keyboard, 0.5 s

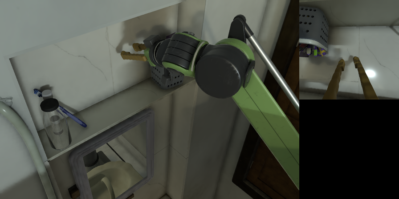R -56 409 729, -51 40 77, -75 24 -62, 30. Camera 2328, 0 63 77, 100 0 0

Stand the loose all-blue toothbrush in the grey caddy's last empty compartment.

> a79 f45 s76 k10 q14 l11
